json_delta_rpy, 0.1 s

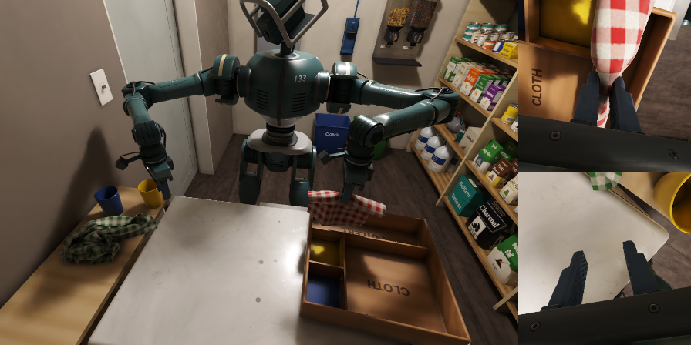R 460 -327 986, -2 0 -100, -70 -71 1, 40. L 454 219 1043, -1 -1 -100, -100 7 1, 12. Base. Camera 1021 48 1535, -79 -10 -61, -15 99 2

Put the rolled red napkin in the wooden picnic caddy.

{"left": {"position": {"x": 2.0, "y": 17.4, "z": -7.9}, "grip": 0.08}}
